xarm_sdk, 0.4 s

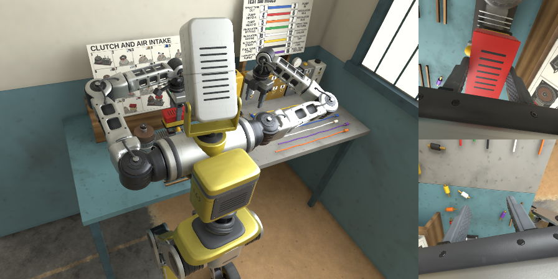R 284 -375 973, 0 0 -100, -97 -26 0, 58. L 377 -51 935, 0 0 -100, 100 -7 0, 56. Base. Camera -481 362 1696, 60 -42 -68, -49 -87 10
right.set_servo_cartesian([284.3, -375.2, 973.4, -179.8, 0.0, -75.0])
right.set_gripper_position(447)
left.set_servo_cartesian([377.4, -51.1, 934.5, 179.8, 0.0, 85.9])
left.set_gripper_position(434)
base.move(0.0, 0.0, 0.0)

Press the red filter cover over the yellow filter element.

left.set_servo_cartesian([379.4, -49.6, 928.3, 179.8, 0.0, 85.9])
left.set_gripper_position(357)
base.move(0.1, 0.0, 0.0)
